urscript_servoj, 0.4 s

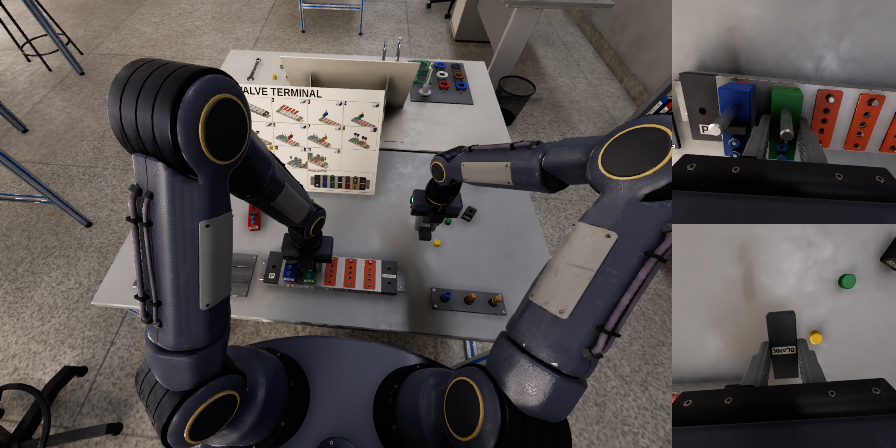R joints 7 44 12 97 -40 48 31, 494 -188 71, 0 0 -100, 2 -100 0, 30. L joints -34 43 -20 123 -15 22 33, 356 100 50, 0 0 -100, 1 -100 0, 30. Torso joints 556. Base. Head 6 57. Camera 43 6 736, 54 5 -84, 10 -100 0
servoj([0.1195, 0.7754, 0.2160, 1.6874, -0.6972, 0.8380, 0.5349]) # right
rq_move(186) # right
servoj([-0.5880, 0.7571, -0.3445, 2.1461, -0.2567, 0.3927, 0.5693]) # left
rq_move(186) # left
set_torso([0.556])
set_base([0.000, 0.000, 0.0000])
set_head([0.0977, 0.9900])

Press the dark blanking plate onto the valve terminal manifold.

rq_move(255) # right
servoj([-0.5876, 0.7553, -0.3446, 2.1463, -0.2569, 0.3951, 0.5686]) # left
rq_move(156) # left
